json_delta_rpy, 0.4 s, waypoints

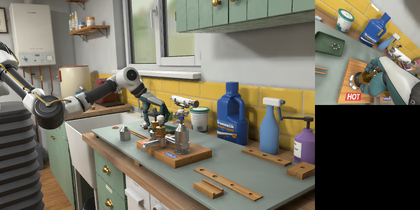R 506 -534 149, 0 0 -100, 90 -44 0, 42, tips 15 18 124, 24 75 125, 6 75 125, -10 41 64, -22 40 56. Base. Camera -172 -1388 416, 62 76 -18, 77 -64 -4

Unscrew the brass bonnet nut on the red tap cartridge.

{"arm": {"position": {"x": 1.5, "y": 0.4, "z": -0.1}, "rotation": {"roll": 0.0, "pitch": 0.0, "yaw": -54.4}, "thumb": {"thumb_x": 0.0, "thumb_y": -0.6, "thumb_z": 0.0}, "index": {"index_x": -0.1, "index_y": 0.0, "index_z": 0.0}, "middle": {"middle_x": 0.0, "middle_y": -0.1, "middle_z": 0.0}, "ring": {"ring_x": 0.0, "ring_y": -0.5, "ring_z": 1.4}, "little": {"little_x": 1.0, "little_y": -1.0, "little_z": 3.0}}, "base": {"forward": 0.0, "left": -0.1, "turn_left": 0.0}}
